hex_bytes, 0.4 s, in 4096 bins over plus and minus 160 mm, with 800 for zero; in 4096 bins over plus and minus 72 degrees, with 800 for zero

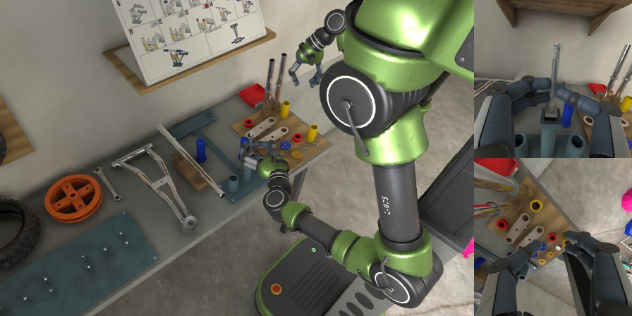R 269 750 986, 4 100 0, 100 -4 2, 36, tips 0 -27 145, 12 26 146, -12 26 146. L 64 776 707, -61 -1 80, 80 0 61, 4, tips 0 11 129, 12 -10 130, -12 -10 130. Base. Camera 960, 3 77 64, 100 -4 0

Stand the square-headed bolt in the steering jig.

800800800800800800B7C8008008008008008008008008007C780C80582182681EFFF800800800800800800800800800800800800
